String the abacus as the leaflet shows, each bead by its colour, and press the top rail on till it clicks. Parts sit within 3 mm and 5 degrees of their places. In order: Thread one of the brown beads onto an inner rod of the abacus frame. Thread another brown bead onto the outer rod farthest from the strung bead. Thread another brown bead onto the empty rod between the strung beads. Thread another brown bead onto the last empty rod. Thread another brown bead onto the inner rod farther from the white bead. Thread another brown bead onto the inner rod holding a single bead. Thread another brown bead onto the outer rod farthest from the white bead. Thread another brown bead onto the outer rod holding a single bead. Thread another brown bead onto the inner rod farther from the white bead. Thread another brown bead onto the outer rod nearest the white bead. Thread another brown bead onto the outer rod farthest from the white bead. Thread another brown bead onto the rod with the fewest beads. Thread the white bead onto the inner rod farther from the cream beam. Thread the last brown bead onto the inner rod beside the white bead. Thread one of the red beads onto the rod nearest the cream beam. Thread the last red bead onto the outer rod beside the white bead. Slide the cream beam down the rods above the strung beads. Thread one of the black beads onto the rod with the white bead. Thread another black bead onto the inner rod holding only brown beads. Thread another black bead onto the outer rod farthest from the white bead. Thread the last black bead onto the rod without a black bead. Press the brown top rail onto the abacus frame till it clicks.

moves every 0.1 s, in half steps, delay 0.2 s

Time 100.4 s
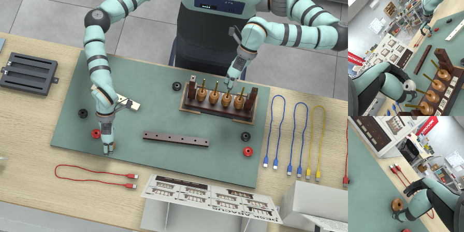C566 R462915414500600500496500400049t513509605i517570606m504571606e449870511 L564875457499600499547501588025t513482605i518445605m503443605e649843484

hold
hold
R502510504t500506500i500495500m500495500 L499504502
R499524504 L497512500
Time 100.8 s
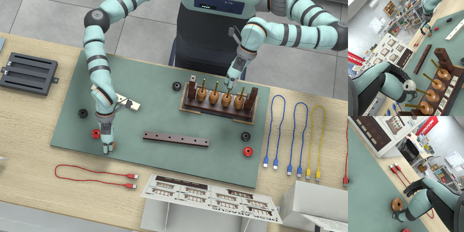C566 R461915414500600500496500400049t513509605i517570606m504571606e449870511 L564876457500600500547500588025t513482605i518445605m503443605e649843484

R499524504t500506500m500494500 L499520502
R500514503t500505500i500495500m500494500 L500524503
R502506504i500494500m500494500 L500536503
Rt500504500m500494500 L500548503
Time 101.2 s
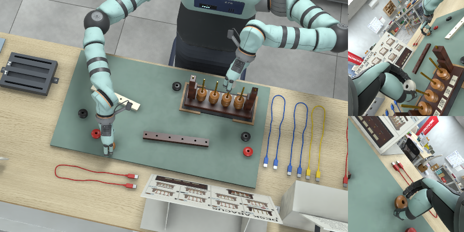C566 R461920415500600500496500400039t513514605i517566606m504565606e448872511 L563879457500600500547500588025t513482605i518445605m503443605e649845483

Rt500505500i500494500m500494500 L500558503
R502496501i500494500m500494500 L502560501
Rt500501500i500498500m500498499 L503548502
Rt500508498i500496499m500497498 L502532504
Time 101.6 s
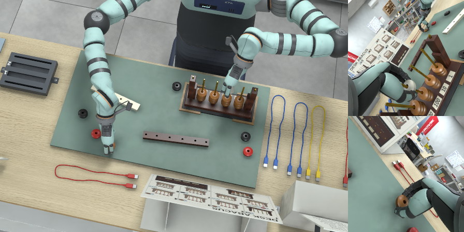C566 R461921415500600500496500400029t513517605i517559606m504559606e448873511 L563891457500600500547500588025t513482605i518445605m503443605e649849481

Rt501515497i500493498m500496498 L500516503
Rt501519495i500490497m500494498
Rm500493498
R500496503t501517495i499490497m500492497
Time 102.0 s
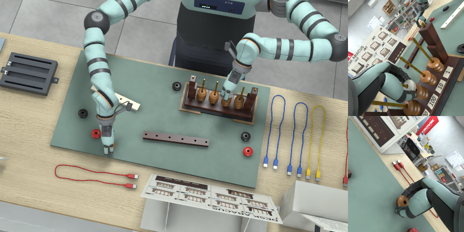C566 R461921415500600500496500400026t513519605i518557605m503558606e448873511 L563898457500600500547500588025t513482605i518445605m503443605e649853479

Rm501491497
hold
R502484504 Lt501491498i500505499m500503499
R507462505e508480496 L502498501t500501500i500501500m500501500
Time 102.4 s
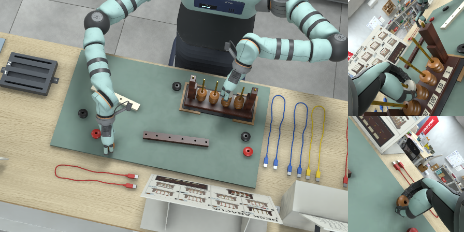C566 R461921415500600500496500400025t513520604i518557605m503558605e448873511 L563898457500600500547500588025t513482605i518445605m503443605e649854479

R522444513 Li500499500m500499500
R552434527 L502498504t500501500i500498500m500498500
R574438537502500501500 L502498504t500501500i500497500m500497500
R583446542 L502494501t500502500i500497500m500497500
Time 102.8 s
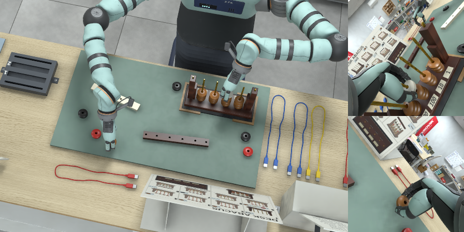C566 R465912416500600499496499400025t513519604i518557605m503558605e448868512 L563898457500600500547500588029t513484605i518443606m503442606e649853480

R587452544 L502482501t500507500i500490500m500492500
R588454545 L500466503t500508500i500489500m500490500
R588452545501502498500 L500442503t500506500m501492500
R588452545 L500416503
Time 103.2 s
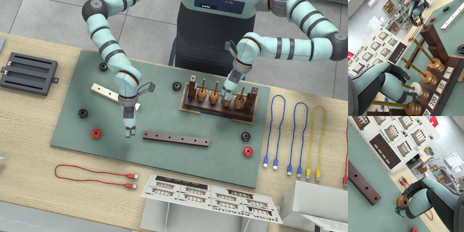C566 R483901425499600500496500400025t513519604i518557605m503558605e448861514 L563896457500600500547500588039t513488605i518436606m503436606e650853480

R588452545 L506408487
R588454545e534460487 L517420463500502500500e497488505
R588454542 L527452441
R588454542 L536492425500504500500
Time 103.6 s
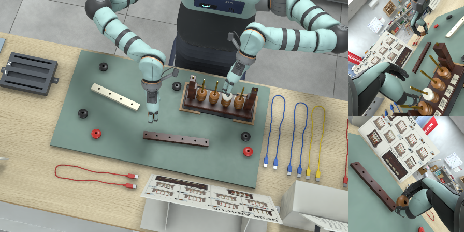C566 R502891434500600500495500400025t513519604i518557605m503558605e451853514 L564879455500600500547500588049t513492605i518430606m504430606e649846483

R589454543 L538524419
R588456545 L535548427499502502500
R588460545500502500500 L531564436497502500500
R590464546 L526572442498504499500
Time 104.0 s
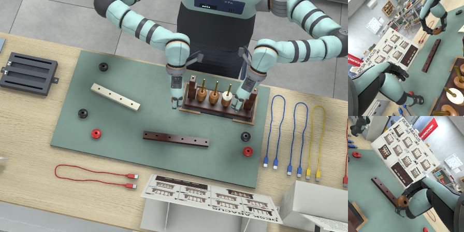C566 R521882443500600500495500400025t513519604i518557605m503558605e460843511 L571879438500600501549499587049t513492605i518430606m504430606e652850482

R591472547 L524576446
R591482547 L524578446499502502500
R582490543 L524580446497504500500
R565496536 L522580447
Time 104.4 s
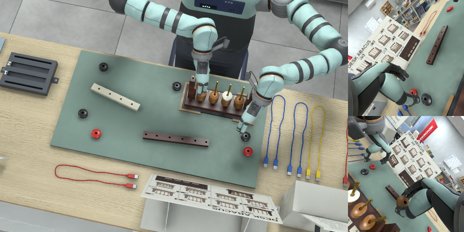C566 R542876453500600500493500400025t513519604i518557605m503558605e473834509 L577895424500600501551499586049t513492605i518430606m504430606e654861480

R540500523 L520570455498502499500
R515498510 L515554464500502500500
L508534479
L502512494
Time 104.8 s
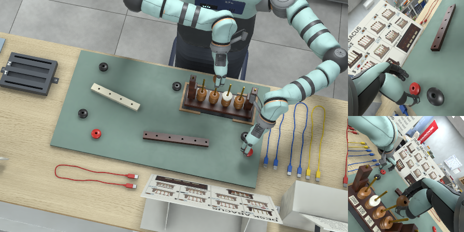C566 R554876459499600500493500400025t513519604i518557605m503558605e484829508 L583912413500600501553499585049t513492605i518430606m504430606e654871478

L499498502497500500500
hold
hold
hold
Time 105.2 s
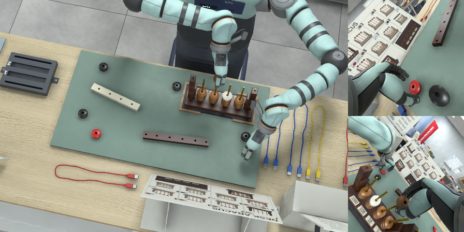C566 R554875459500600500494500400025t513519604i518557605m503558605e484829508 L583915411500600500554500584049t513492605i518430606m504430606e653874477

L496498502
R496498502
R495498504 L495496504
hold
hold
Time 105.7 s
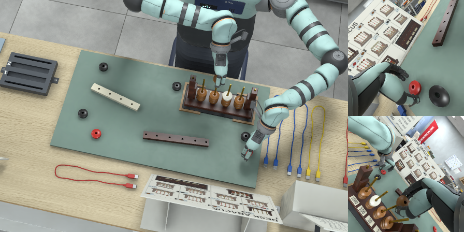C566 R554876459500600500494500400025t513519604i518557605m503558605e484829508 L583915411500600500554500584049t513492605i518430606m504430606e653874477

hold
R499506502
R499514502
R499518502
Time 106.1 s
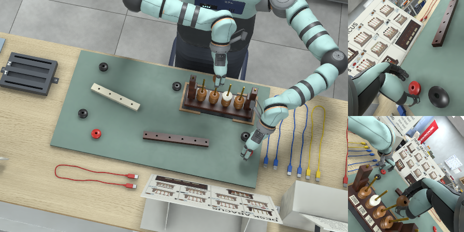C566 R554876459500600500494500400025t513519604i518557605m503558605e484829508 L583915411500600500554500584049t513492605i518430606m504430606e653874477

R499524502
R498536503
R498548503
R498558503
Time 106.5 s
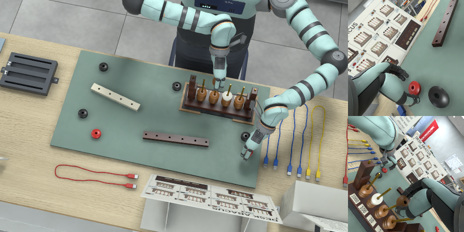C566 R554882459500600500494500400025t513519604i518557605m503558605e484831506 L583915411500600500554500584049t513492605i518430606m504430606e653874477

R499560502
R499548502
R498532503
R499514504
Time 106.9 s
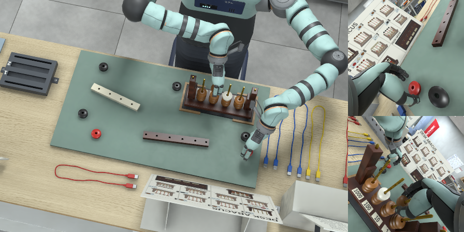C566 R554895459500600500494500400025t513519604i518557605m503558605e484836503 L583915411500600500554500584049t513492605i518430606m504430606e653874477

hold
hold
Rt500517496m500492498
Rt500513497i500493498m500494498
R497498500t500504499i500498499m500498499
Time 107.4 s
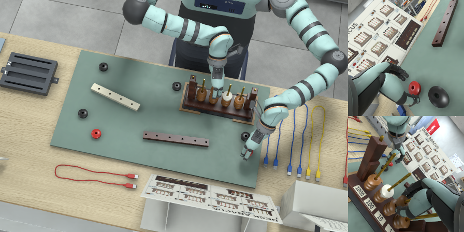C566 R554898459500600500494500400025t513519604i518557605m503558605e484838502 L583915411500600500554500584049t513492605i518430606m504430606e653874477

R499500502t500499500i500501500m501500500
Rt500499500i500501500m500501500
R498496503t500499500i500502500m500502500
R498494503t500498500i500503500m500503500
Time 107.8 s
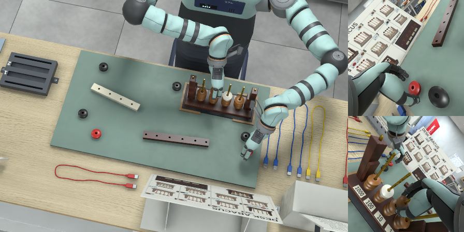C566 R554898459500600500494500400028t513518604i518557605m503559606e484838501 L583915411500600500554500584049t513492605i518430606m504430606e653874477

R498488503t500495500i500507500m500507500
R498472503t500491500i500511501m500510500
R499452502t500493500i500509500
R499424502
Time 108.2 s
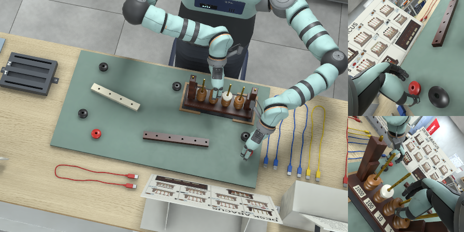C566 R554897459500600500494500400034t513515604i518561605m503563606e484838502 L583915411500600500554500584049t513492605i518430606m504430606e653874477

R492406501
R464416492
R434436483
R412466475
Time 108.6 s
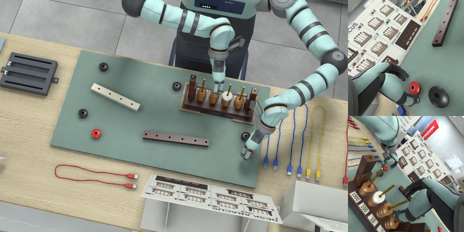C566 R553883459500600500494500400049t513509604i518570605m503570606e483832506 L583915411500600500554500584049t513492605i518430606m504430606e653874477

R401492470
R400508471
R402518472
R406526473
